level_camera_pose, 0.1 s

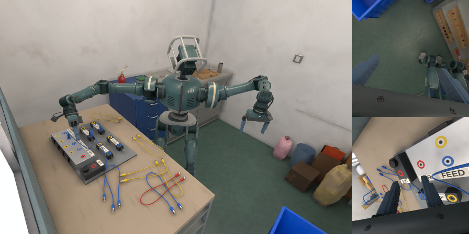R -475 666 797, 35 78 -52, -40 63 67, 40. L 480 575 853, 0 100 0, -100 0 4, 110. Base. Camera 817, 4 52 85, 100 -8 0
R381667449535578448460563567040 L620644463500600500400500504110 B500500500

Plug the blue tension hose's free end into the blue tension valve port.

R392668437533575443436562546040
